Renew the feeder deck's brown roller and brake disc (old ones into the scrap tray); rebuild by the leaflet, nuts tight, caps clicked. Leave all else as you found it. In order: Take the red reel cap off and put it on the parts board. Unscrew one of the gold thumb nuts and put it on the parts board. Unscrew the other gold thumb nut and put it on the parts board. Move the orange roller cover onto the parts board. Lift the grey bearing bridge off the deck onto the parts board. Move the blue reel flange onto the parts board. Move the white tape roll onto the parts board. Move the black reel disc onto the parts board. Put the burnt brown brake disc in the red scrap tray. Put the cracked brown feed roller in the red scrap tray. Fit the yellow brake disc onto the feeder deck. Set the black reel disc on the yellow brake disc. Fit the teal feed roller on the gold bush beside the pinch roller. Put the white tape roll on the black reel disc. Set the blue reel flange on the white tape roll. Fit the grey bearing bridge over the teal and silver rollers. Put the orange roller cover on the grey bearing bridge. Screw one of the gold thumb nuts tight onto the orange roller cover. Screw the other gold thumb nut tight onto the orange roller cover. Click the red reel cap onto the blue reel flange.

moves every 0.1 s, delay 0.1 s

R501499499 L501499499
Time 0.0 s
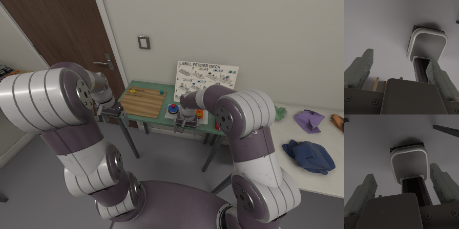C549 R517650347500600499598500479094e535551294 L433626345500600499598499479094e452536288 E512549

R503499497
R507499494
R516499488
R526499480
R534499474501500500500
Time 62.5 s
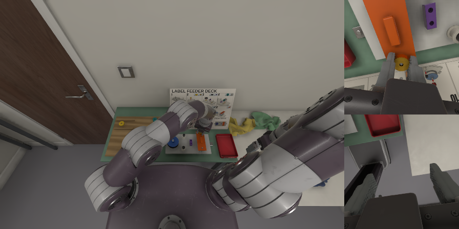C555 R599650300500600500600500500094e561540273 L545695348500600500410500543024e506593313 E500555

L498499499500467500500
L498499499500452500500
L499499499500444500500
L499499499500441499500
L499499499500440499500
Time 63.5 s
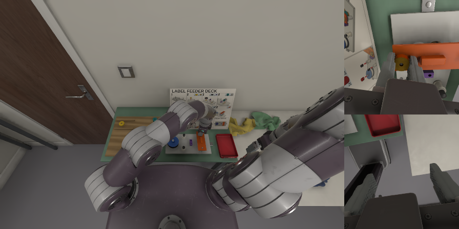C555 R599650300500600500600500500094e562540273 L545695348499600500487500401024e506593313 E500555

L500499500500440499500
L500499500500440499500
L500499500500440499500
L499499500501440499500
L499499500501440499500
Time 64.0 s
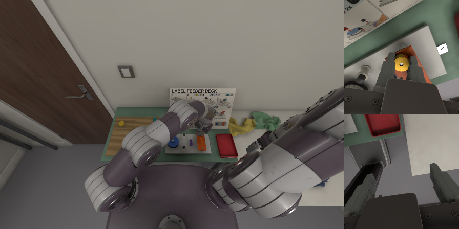C555 R599650300500600500600500500094e562540274 L545695348499600499583500444024e506593313 E500555

L499499500500440499500
L499499500500440499500
L499499501501440499500
L499499501501441499500
L499499500501440499500
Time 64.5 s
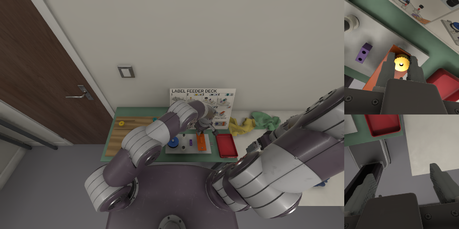C555 R599650300500600500600500500094e561540274 L545695348500600499587501550024e506593313 E500555

L498499500501440499500
L498499500501440499500
L498499500501441499500
L498499500501448500500
L498499500501458500500
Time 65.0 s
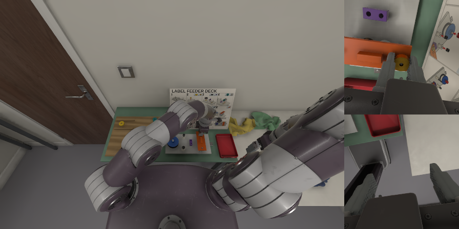C555 R599650300500600500600500500094e561540273 L545695348500600500496500600024e506593313 E500555

L498499500501475500500
hold
hold
hold
L498499500501500500510
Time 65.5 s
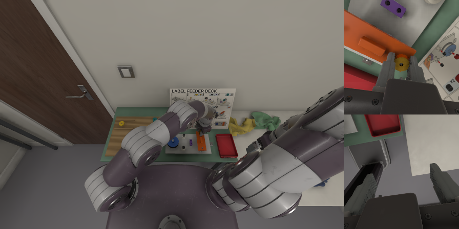C555 R599650300500600500600500500094e561540273 L545695348500600500466500594024e506593313 E500555

L498499500501500500508
hold
hold
L499499498500510500500
L499499498500525500500
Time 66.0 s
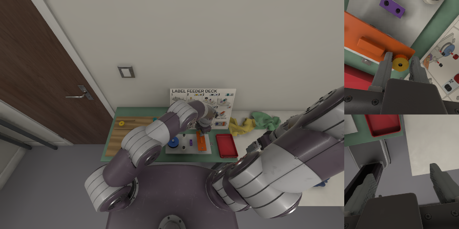C555 R599650300500600500600500500094e562540273 L545695348500600500466500594032e506593312 E500555

L499499499500540500500
L499499499500552500500
L499499499500558500500
L499499499500560500500
L499499499500560500500
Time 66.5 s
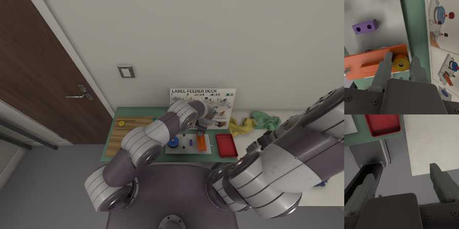C555 R599650300500600500600500500094e562540273 L545695348500600500551500586032e506592312 E500555

L499499499501559500500
L499499499501560500500
L499499499500560501500
L499499499500560501500
L499499499500560500500
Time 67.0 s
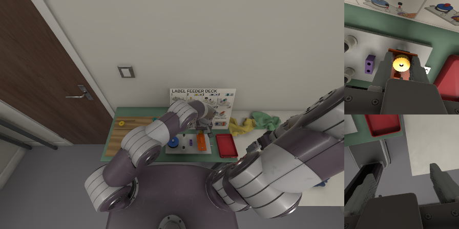C555 R599650300500600500600500500094e562540273 L545695348500600500600500493032e506592313 E500555

L499499499500560500500
L499499499500560500500
L499499499500560500500
L499499499501560500500
L499499499501559500500
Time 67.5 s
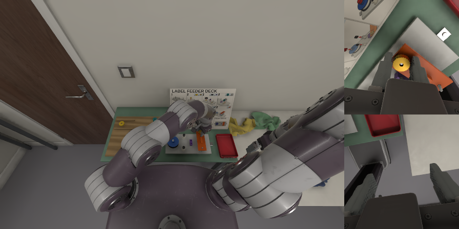C555 R599650300500600500600500500094e562540273 L545695348500600499537499407032e506593313 E500555

L499499499500560501500
L499499500500560501500
L499499499501560500500
L499499499501560500500
L499499499500560500500
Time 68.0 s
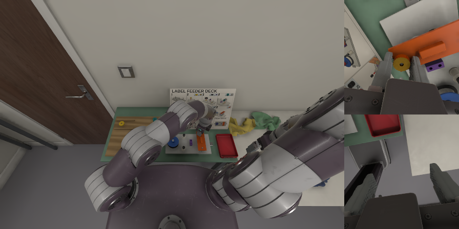C555 R599650300500600500600500500094e562540273 L545695348500600500433500425032e506593312 E500555

L499499499500560500500
L499499499500560500500
L499499499500555500500
L499499499500547500500
L499499499501533500468
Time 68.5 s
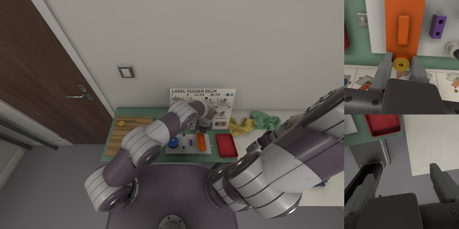C555 R599650300500600500600500500094e562540273 L545695348500600500402500522032e506593313 E500555

L499499499501516500500
hold
hold
L498499499500491500500
L499499499500475500500
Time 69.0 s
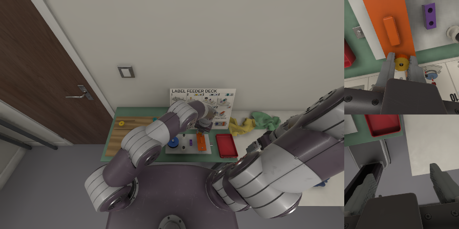C555 R599650300500600500600500500094e562540273 L545695348500600500410499543025e506593312 E500555

L499499499500459499500
L499499499500448499500
L499499499500442499500
L499499499500440499500
L499499499500440499500
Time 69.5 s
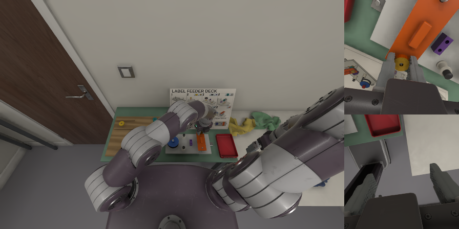C555 R599650300500600500600500500094e562540273 L545695348499600500405499468024e506593312 E500555

L499499499500440499500
L499499499500440499500
L499499499500441499500
L499499500500440499500
L499499500500440499500
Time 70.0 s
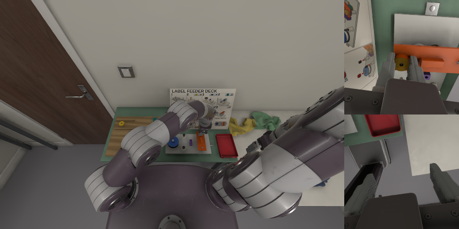C555 R599650300500600500600500500094e562540273 L545695348500600500497500400024e506593312 E500555

L499499500500440499500
L499499500500440499500
L499499500500440499500
L499499500500440499500
L499499500500440499500
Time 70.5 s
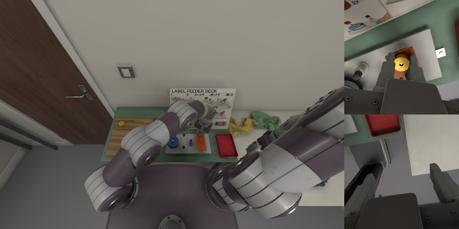C555 R599650300500600500600500500094e561540274 L545695348500600500589500454024e506593313 E500555

L499499500500440499500
L499499500500440499500
L499499500500440499500
L499499500501440499500
L499499500501440499500
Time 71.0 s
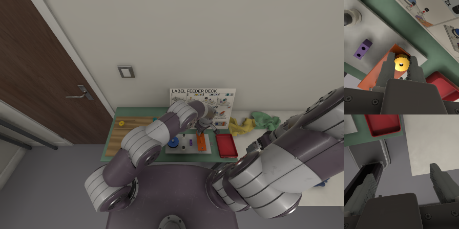C555 R599650300500600500600500500094e561540274 L545695348500600500581501559024e506593313 E500555

L498499500501440499500
L498499500501440499500
L498499500501444499500
L498499500500452500500
L498499500500467500500
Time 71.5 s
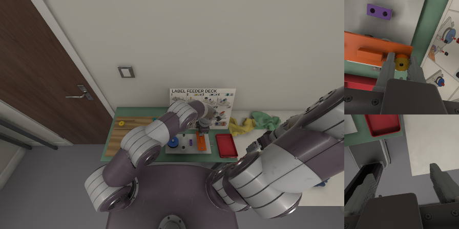C555 R599650300500600500600500500094e561540274 L545695348500600500487500599024e506592312 E500555

L498499500500484500500
hold
hold
L498499500500501500510
L498499500500501500508
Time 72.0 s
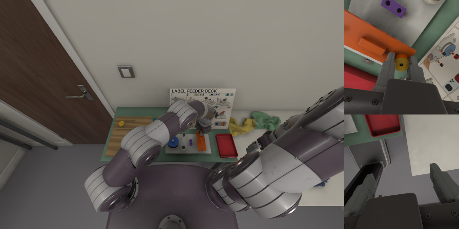C555 R599650300500600500600500500094e561540274 L545695348500600500466500594024e506593313 E500555

hold
hold
L500499499501503500500
L500499498501517500500
L499499498500533500500
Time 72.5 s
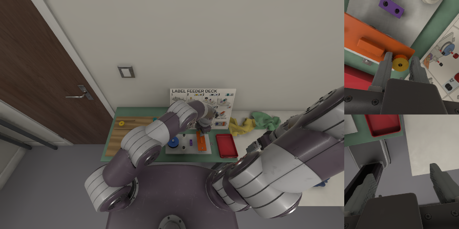C555 R599650300500600500600500500094e562540273 L545695348500600500470500595032e506593312 E500555

L499499499500547500500
L499499500500556500500
L499499500500559500500
L499499499500560500500
L499499499500560500500
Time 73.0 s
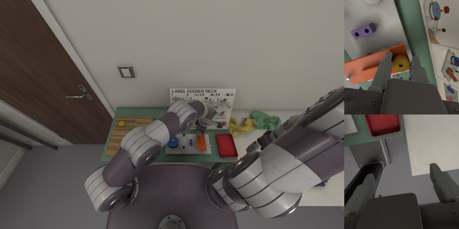C555 R599650300500600500600500500094e562540273 L545695348500600500550500586032e506593312 E500555

L499499499501560500500
L499499499501560500500
L499499499500560500500
L499499499500560501500
L499499499500560500500
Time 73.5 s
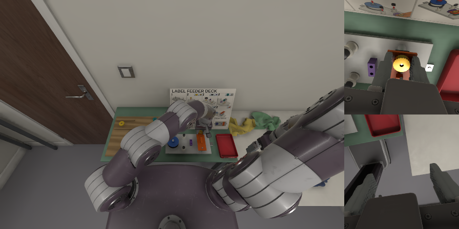C555 R599650300500600500600500500094e562540273 L545695348500600500598500482032e506593313 E500555

L500499499500559500500
L499499499501560500500
L499499499501560500500
L499499499500560501500
L499499499500560501500
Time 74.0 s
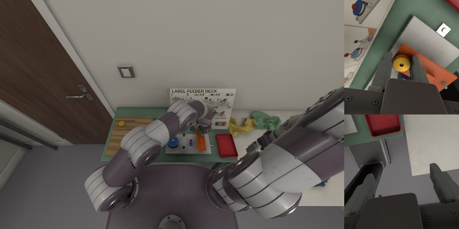C555 R599650300500600500600500500094e562540273 L545695348500600500538500407032e506593312 E500555

L499499499500560500500
L499499499500560500500
L499499499501560500500
L499499499501560500500
L499499499500560500500
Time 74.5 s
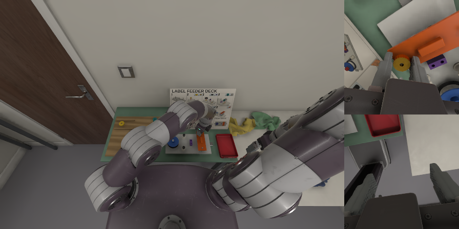C555 R599650300500600500600500500094e562540273 L545695348500600500426500433032e506593312 E500555

L499499499500560500500
L499499499501558500500
L499499499501551500500
L499499499500542500468
L499499499500525500500
